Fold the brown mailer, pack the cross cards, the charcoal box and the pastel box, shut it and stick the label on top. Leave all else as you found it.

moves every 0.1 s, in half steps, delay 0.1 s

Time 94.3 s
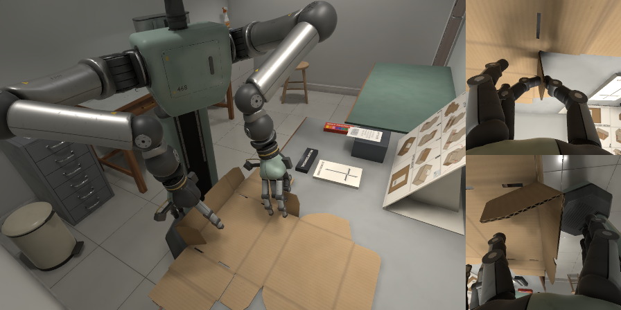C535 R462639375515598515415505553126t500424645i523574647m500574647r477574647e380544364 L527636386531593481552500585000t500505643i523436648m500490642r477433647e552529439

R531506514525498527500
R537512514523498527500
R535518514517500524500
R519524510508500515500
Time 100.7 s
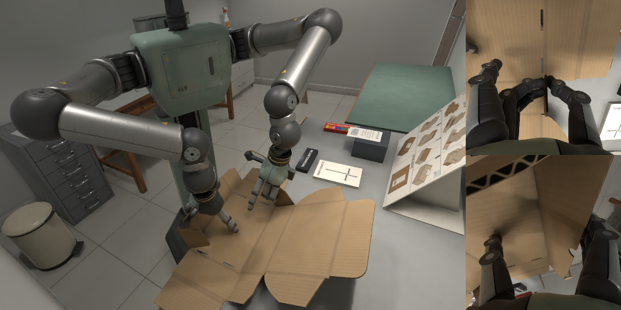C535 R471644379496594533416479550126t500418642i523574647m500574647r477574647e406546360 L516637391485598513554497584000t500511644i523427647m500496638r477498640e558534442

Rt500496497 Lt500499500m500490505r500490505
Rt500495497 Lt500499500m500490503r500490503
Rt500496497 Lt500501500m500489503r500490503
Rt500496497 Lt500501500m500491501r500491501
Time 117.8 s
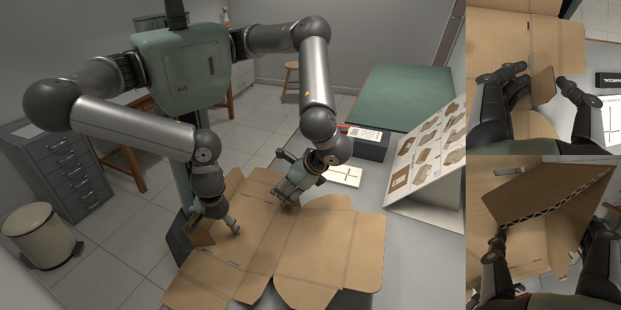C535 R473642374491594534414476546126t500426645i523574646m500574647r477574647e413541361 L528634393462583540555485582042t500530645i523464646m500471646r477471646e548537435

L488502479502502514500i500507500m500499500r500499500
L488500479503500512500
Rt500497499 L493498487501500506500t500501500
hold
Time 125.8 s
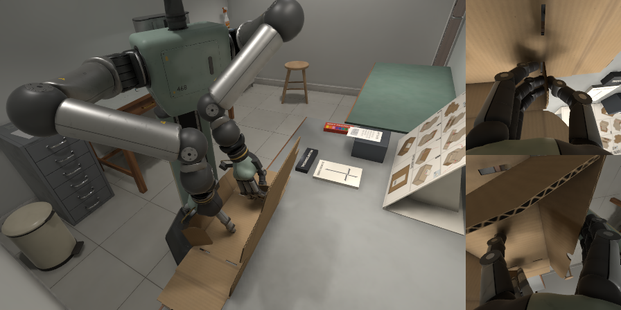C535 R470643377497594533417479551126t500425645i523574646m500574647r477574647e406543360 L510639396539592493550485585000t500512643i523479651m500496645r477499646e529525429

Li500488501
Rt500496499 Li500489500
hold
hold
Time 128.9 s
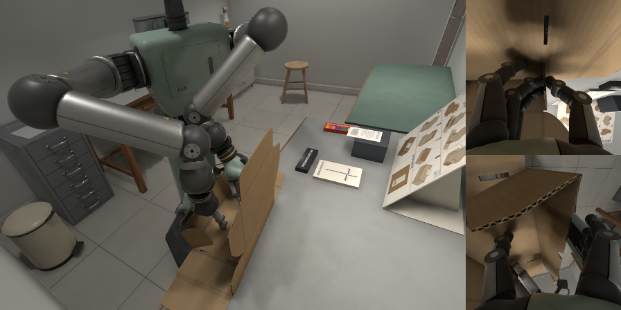C535 R465640376488593534412475540120t500436649i523574646m500574647r477574647e408539361 L505642398547586482547493588000t500511642i523460650m500496645r477499645e520528426

R438502495 L506488501514496516500i500485498
R448500500500502502500 L506490501511498511500i500494499r500509496
R461500510500504502500 Li500501499m500512494r500508496
R474500517500506500500 L502500502502498502500i500504500
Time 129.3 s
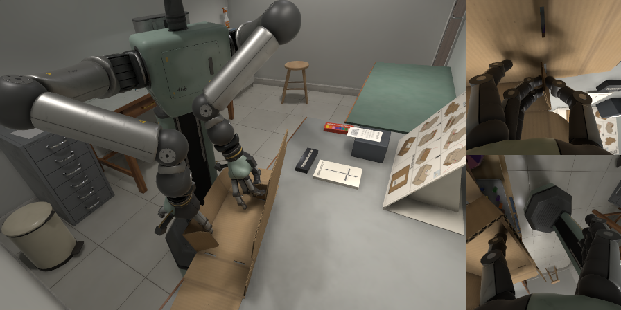C535 R452641374488593534412474540126t500426645i523574646m500574647r477574647e396538361 L506640398539592492545489588000t500511642i523441649m500495645r477501645e528526429

R479500522500508500500
R483500524500510500500
R485500524500510502500
R488500519
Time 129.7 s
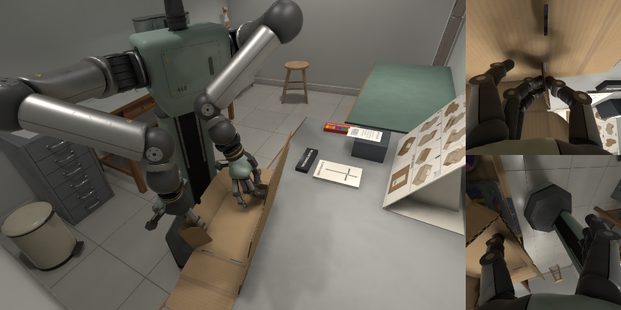C535 R448641378491593534414475545126t500422644i523574646m500574647r477574647e389539362 L506640398538592493545489589000t500511642i523445649m500495645r477501645e528526429

Rt500504502
R498500504500502500500t500505502
hold
Rt500506503
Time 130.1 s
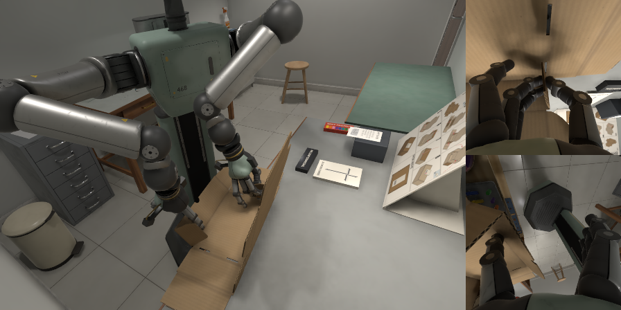C535 R446641380491593535415475547126t500422644i523574646m500574647r477574647e387540362 L506640398538592493545489589000t500510642i523445649m500495645r477500645e528526429

hold
hold
Rt500506502
hold
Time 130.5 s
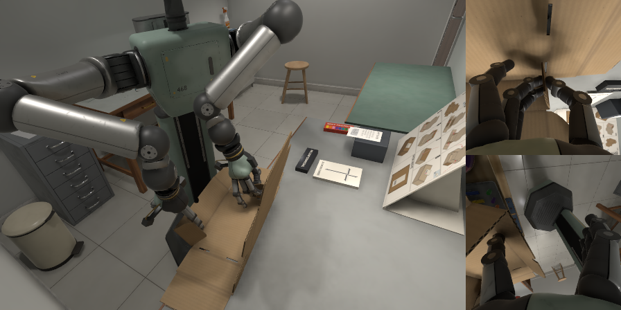C535 R446641380492594534416475547126t500423645i523574646m500574647r477574647e386540363 L506640398538592493545489589000t500510642i523445649m500495645r477500645e528526429

hold
Li500493500
hold
Li500493500
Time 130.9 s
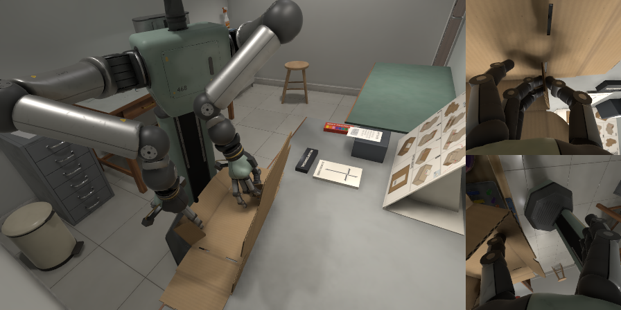C535 R446641380492594534416475547126t500425645i523574646m500574647r477574647e386540363 L506640398538592493545489589000t500510642i523444649m500495645r477500645e528526429

Li500493499
Li500493499
Li500494499
Rt500503502 Li500494499
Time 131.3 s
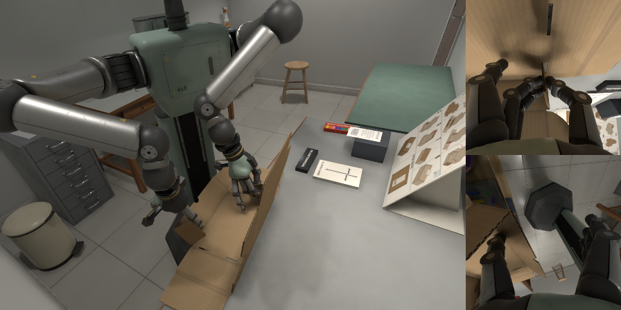C535 R446641380492594535416475547126t500425645i523574646m500574647r477574647e386540363 L506640398538592493545489589000t500510642i523434648m500495645r477500645e528526429

hold
hold
hold
hold
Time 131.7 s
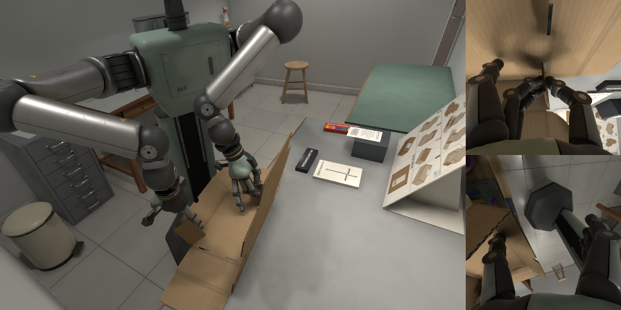C535 R446641380492594534416475547126t500425645i523574646m500574647r477574647e386540363 L506640398538592492545489589000t500510642i523429647m500495645r477500645e528526429

R495500506t500503501 L499502506
R491500507 L495502507
R489500507 L493502509
R489500507t500504501 L491502509500498498500
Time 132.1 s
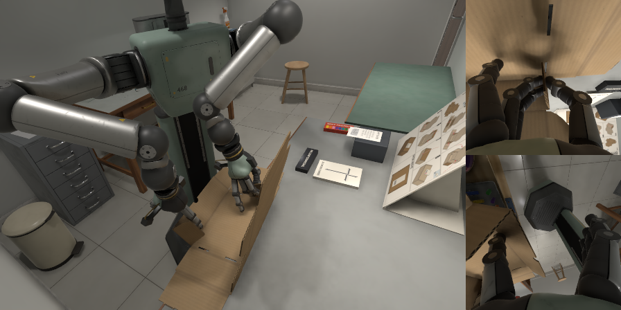C535 R446641381492594534416475547126t500424645i523574646m500574647r477574647e386540363 L506640398538592493545489589000t500510642i523428647m500495645r477500645e528526429

L493506511497494494500
L492510513493492489500
L492512517491490487500
R502498502t500502501 L492512517491490487500
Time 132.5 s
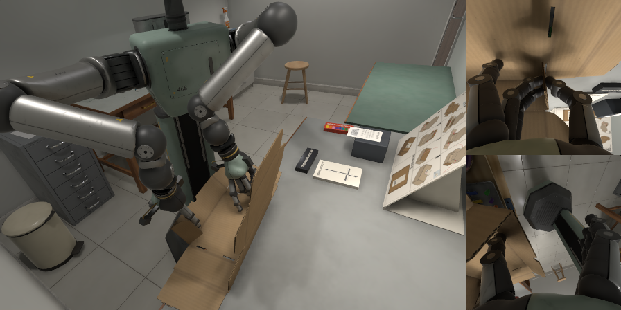C535 R444641381492594534415475547126t500425645i523574646m500574647r477574647e384540363 L504641400542591492542489590000t500510642i523428647m500495645r477499645e524527427

R512492497 L497512512495492491500
R527482491t500502500 L501514506
R538468486t500501500 L504516504
R540458486t500498499 L504518504i500496499
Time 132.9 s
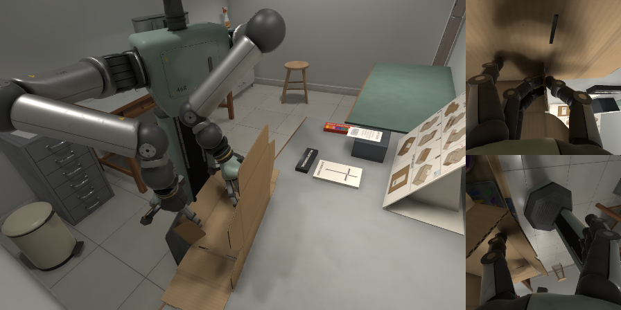C535 R447639380492593535416475548126t500427646i523574646m500574647r477574647e387539363 L502642401548587490537490592000t500510642i523429647m500495645r477499645e518529425

R527470491 L504518504i500495499
R510490497
Li500492497
Rt500499500 Li500490496
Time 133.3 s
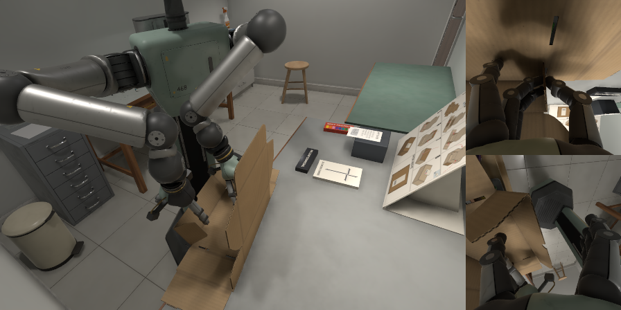C535 R452633378491593535416475548126t500426645i523574646m500574647r477574647e391536362 L502643402547587488537492593000t500510642i523428648m500495645r477499645e518530425

R502498500 Li500488495
Li500501500
R502498500 Li500504502
R502498500 Li500505502
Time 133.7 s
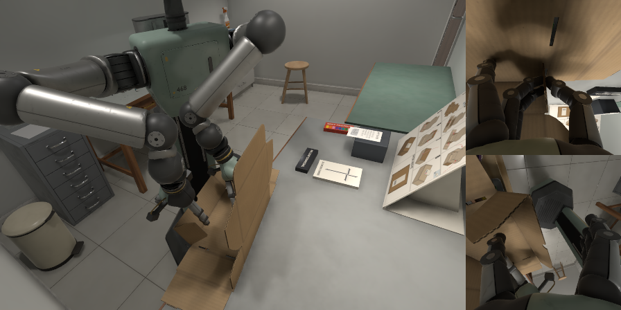C535 R452633378491593535416475548126t500424645i523574646m500574647r477574647e391536362 L502643401548587489537491592000t500510642i523419644m500496644r477499645e518530425

R502498500 Li500507503
hold
hold
R515518496495492489500
R529538489490484479500
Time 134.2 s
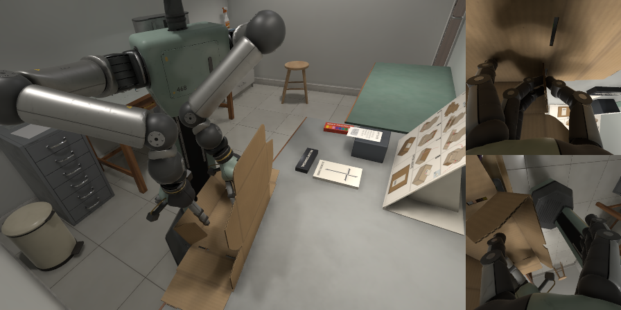C535 R453634377492594534415476547126t500424645i523574646m500574647r477574647e392536362 L502643401548587489537491593000t500510642i523421645m500496644r477499645e518530425

R536540486489482477500e502512498
R540532482490486481500e510510497
R548516481493492489500
R554504482
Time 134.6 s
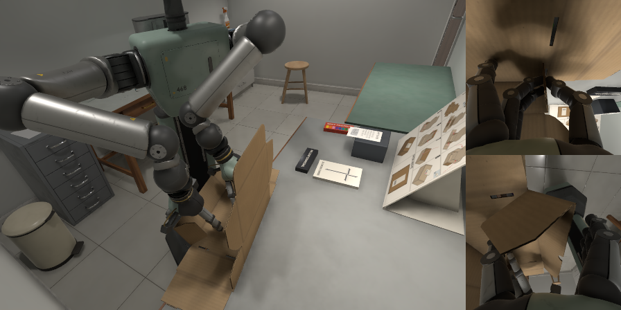C535 R461642374503596527408492538126t500424645i523574646m500574647r477574647e392539362 L502643401548587489537491593000t500510642i523421645m500496644r477499645e518530425

R559500480498500498500
R554500482
R538500486
R511500491i500496503m500497501r500499500
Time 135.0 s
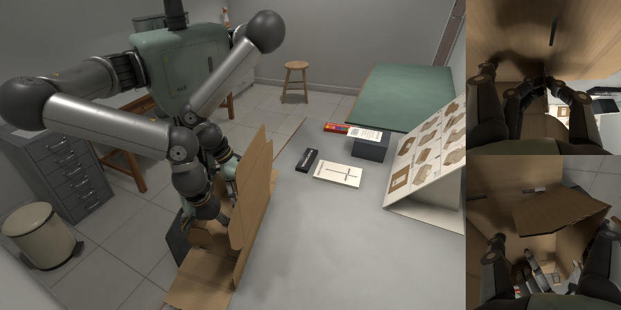C535 R472642369503596526407493537126t500424645i523577645m500576646r477575647e403540361 L502643401548587489537491593000t500510642i523421645m500496644r477500645e518530425

R487480472500500500500i500496502 L504514504502500500500
R472458448i500496502
R469454434502502502500i500497501
R470462426501504506500i500499500
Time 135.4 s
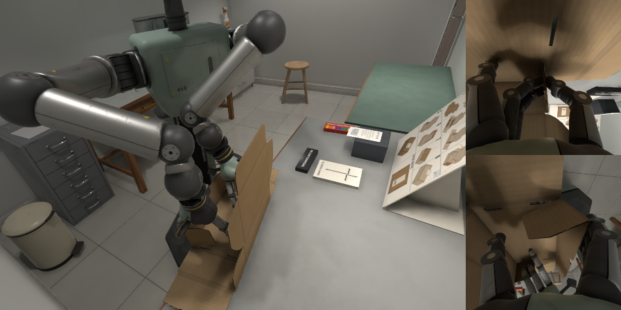C535 R469636361503596527408493537126t500424645i523573647m500574647r477574647e402538361 L502643401548587489537491593000t500510642i523421645m500496644r477500645e518530425

R475480417501508508500i500501500
R480496411499512510500i500502499m500501500
R482504409499516510500
R488508410499516510500
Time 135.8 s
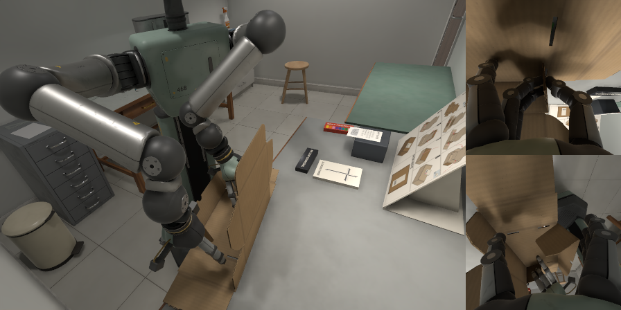C535 R463633343499596527411487544126t500425645i523574647m500574647r477574647e405535362 L502643401548587489537491593000t500510642i523421645m500495644r477500645e518530425

R513514425499510508500
R541522442500504504500
R555528460498502502500
R551534474
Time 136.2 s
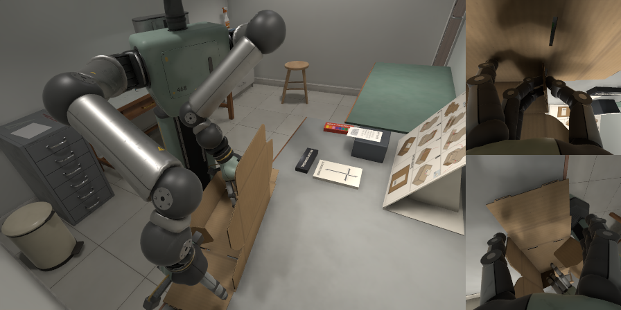C535 R467637327497596528415483550126t500425645i523574646m500575647r477574647e423540363 L502643401548587489537492593000t500510642i523421645m500495644r477500645e518530425

R529536491
R506534505 L504512502
R491520509 L504506504504496502500
R485508508 L502498504504494504500
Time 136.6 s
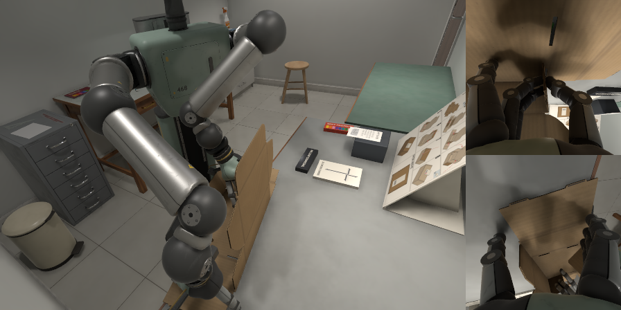C535 R472644325497596527415483550126t500425645i523574646m500575647r477574647e435548366 L502643401548587489537491593000t500510642i523422645m500495645r477499645e518530425

R485500508 L501492506502494504500
R485498510 L501490506502494502500i500503501
R481496512500504500500 L506494503502500500500
R479496512500508500500 L513498495500506500500
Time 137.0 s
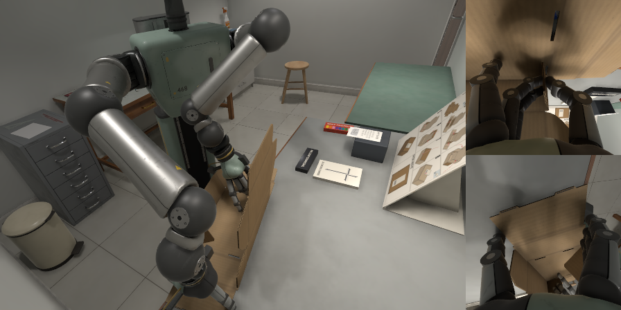C535 R469645326497596527415483551126t500424645i523574646m500575647r477574647e429547364 L502641402546589492534491594000t500510642i523427647m500495645r477499645e520529426

R479498510500512500500 L515500494500510500500
R481500510500512500500 L515500494500510500500
R483500510500510500500 L515500494500510500500m500513494
R485498510500510500500 L517500492500510500500e508494503
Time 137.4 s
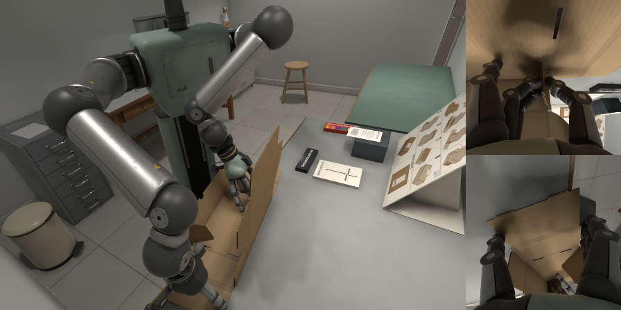C535 R465644328500596527420484557126t500424645i523574646m500575647r477574647e420546362 L505641400545589489540490591000t500510642i523428648m500495645r477500645e522528427

R487498511502512500500 L515500492500510500500e508494503
R487500509502510502500 L513500493500510500500e508496503
R493500507500506502500 L508500497
R497500506t500502501 L504502500498504500500
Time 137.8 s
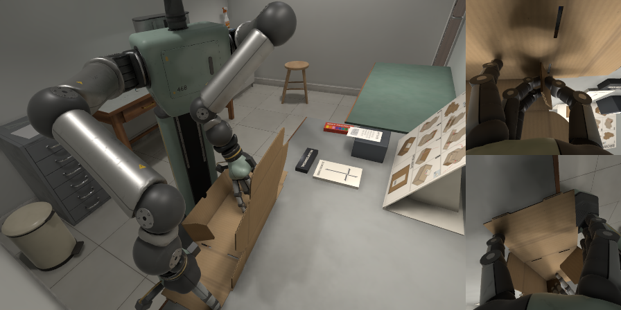C535 R462644329502596527424484563126t500423644i523574646m500575647r477574647e414545361 L508641398544589486547490588000t500510642i523428648m500494645r477501645e524526428

L502508502496502496500
L502516502497500494500
L502520502
R502498502t500503501 L504518502498500498500
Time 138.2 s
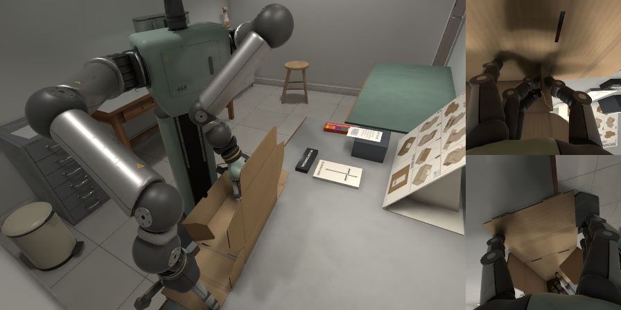C535 R462644329502596527424484563126t500423645i523574646m500575647r477574647e413545361 L508642398546587484547491588000t500510642i523428647m500494645r477502644e522527427

R510492497 L504520502
R519482492t500501500 L504518502
R523464489t500499500
R521454488
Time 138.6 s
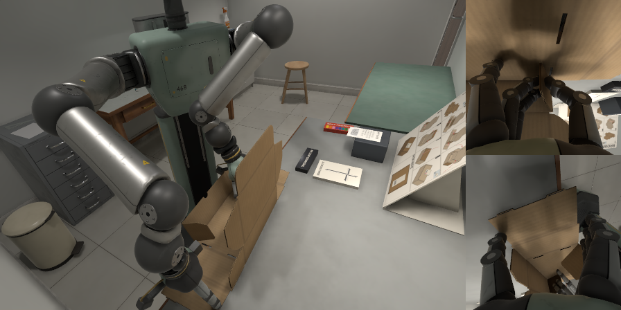C535 R464642328502596527424483563126t500426645i523574646m500575647r477574647e416545361 L507643398546587481547494588000t500509641i523428648m500494645r477502644e523528427

R515466494
R506488499
hold
hold
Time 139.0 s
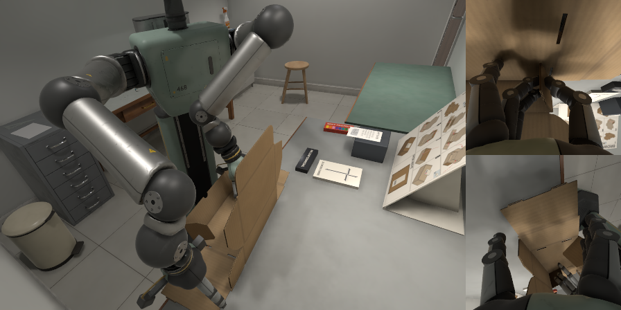C535 R467636327502596527424484563126t500424645i523574646m500575647r477574647e421542362 L507643398546587481548494588000t500509641i523428648m500494645r477502644e523528427

hold
hold
hold
R500500502
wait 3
R509500507502502496500t500503500i500496500m500496500r500496500
R515500510507506493500t500507500i500493500m500492500r500493500
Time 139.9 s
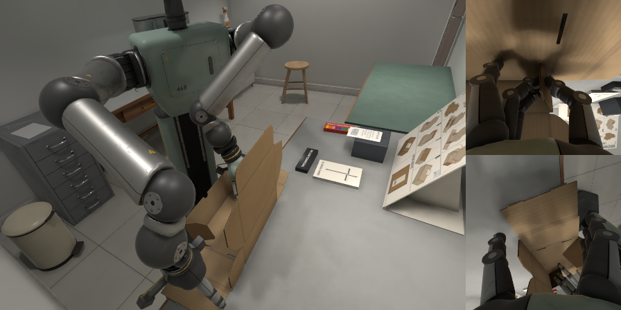C535 R466636327501596527424483563126t500424645i523574646m500575647r477574647e420542362 L507643398546587481548494588000t500509641i523428648m500494645r477502644e523528427

R517498510507508493500t500510499i500490500m500490500r500491500
R519498508507508493500t500510499i500490500m500490500r500490500
R519498510505506493500t500509499i500489500m500490500r500490500
R519500510505506491500t500507500i500489500m500490500r500489500
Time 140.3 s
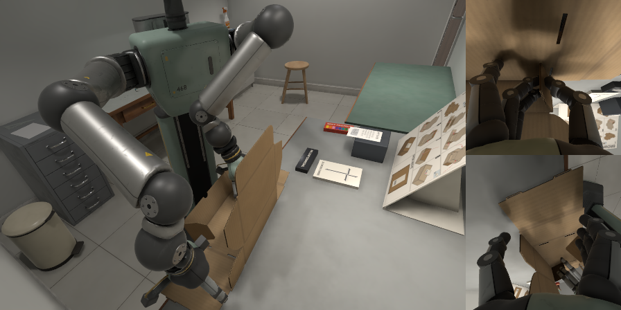C535 R470636328508595531427484566111t500434645i523563647m500563647r477564647e420544362 L507643398546587481548494588000t500509641i523429648m500494645r477502644e523528427

R519500510507506491500t500506500i500489500m500489500r500489500
R517500510507508493500t500506500i500489500m500489500r500489500
R519498510507508493500t500507500i500489500m500489500r500489500
R517498510505506491500t500508500i500489500m500489500r500489500
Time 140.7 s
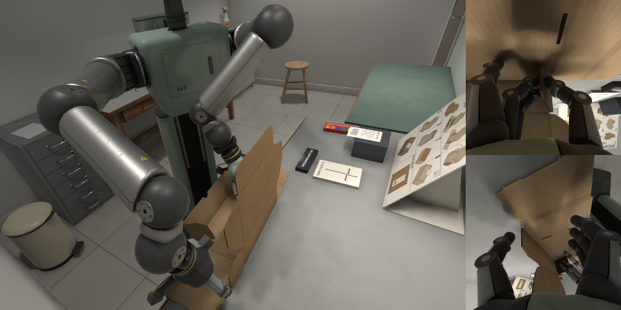C535 R474636330515592535429486569091t500442645i523550647m500551647r477550647e418546361 L507643398546587481548494588000t500509641i523428648m500494645r477502644e523528427

R519500510505506491500t500509500i500488500m500489500r500488500
R517500510507508493500t500510500i500488500m500488500r500488500
R519500508507508493500t500510500i500490500m500489500r500489500
R519500508505506493500t500510500i500495500m500495500r500495500
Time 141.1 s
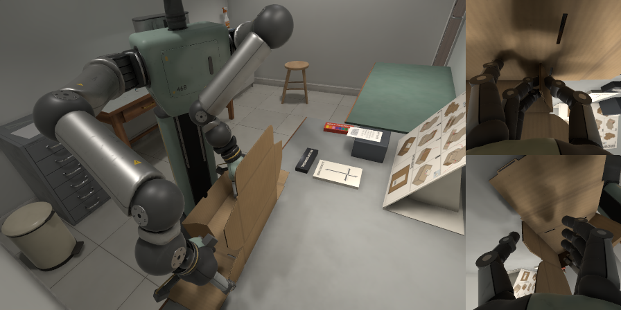C535 R478636332523590538432487572069t500451646i523536647m500537647r477537647e415548361 L507643398546587481548494588000t500509641i523428648m500494645r477502644e523528427

R519500510507506493500t500510500i500497500m500496500r500496500
R517500512507506491500t500510500i500498500
R519500510505508491500t500503500i500499500
R515500510505508493500t500506498i500495499m500495499r500496499
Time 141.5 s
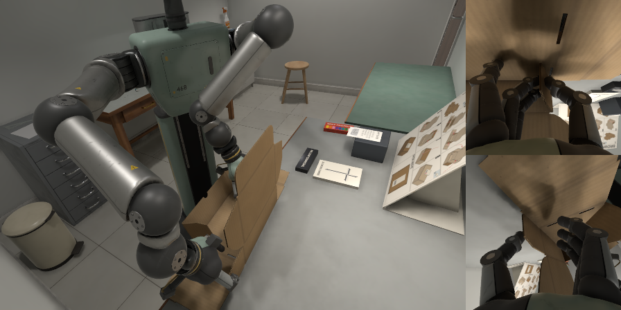C535 R482636334530586541435487575051t500462646i523531647m500531647r477530647e413550360 L507643398546587481548494588000t500509641i523428648m500494645r477502644e523528427

R502500514t500502500i500499500m500499500r500500499
R490500519t500505500r500501500
R484500520498508504500t500506499i500498500m500498500r500498500
R482500520493518507500t500512497i500494499m500493499r500493499
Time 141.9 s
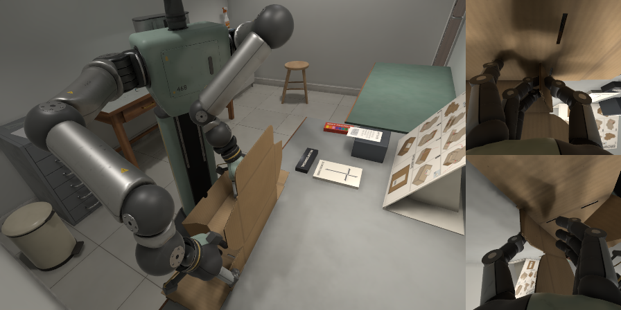C535 R483636337534584542437488577045t500465645i523529647m500529647r477529646e408552360 L507643398546587481548494588000t500509641i523429648m500494645r477502644e523528427

R481500524491524507500t500502500i500501500m500501500r500501500
R483500526489526507500
R486500531489526509500
R488500535489526507500
